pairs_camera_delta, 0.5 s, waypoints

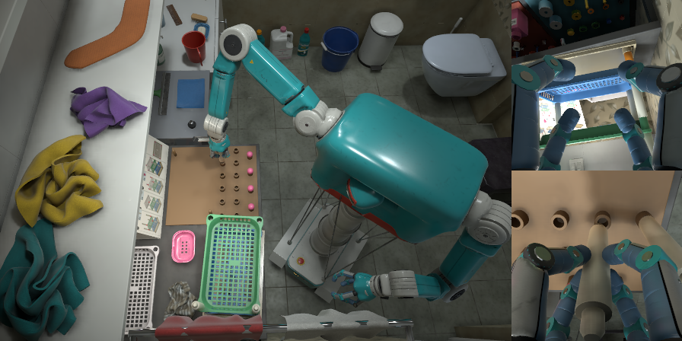R -142 -72 1339, -2 43 90, 68 -66 32, 17, tips 0 -16 122, 15 0 122, 0 14 122, -15 0 122. L 270 382 1061, -66 31 69, 39 92 -4, 50, tips 0 32 123, 32 0 123, 0 -32 123, -32 0 123. Base. Camera 1316, 1 -42 -91

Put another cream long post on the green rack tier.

R: position x=+0 y=+65 z=-179 rotation rx=+0.0 ry=-0.1 rz=-0.1 grip=-15 thumb thumb_x=+0 thumb_y=+10 thumb_z=-5 index index_x=-15 index_y=+0 index_z=-8 middle middle_x=+0 middle_y=-15 middle_z=-8 ring ring_x=+15 ring_y=+0 ring_z=-8 | L: position x=+0 y=+0 z=+0 rotation rx=+0.0 ry=+0.0 rz=+0.0 grip=+1 thumb thumb_x=+0 thumb_y=+0 thumb_z=+0 index index_x=+0 index_y=+0 index_z=+0 middle middle_x=+0 middle_y=-1 middle_z=+0 ring ring_x=+1 ring_y=+0 ring_z=+0 | base forward=+0 left=+0 turn_left=+0.0
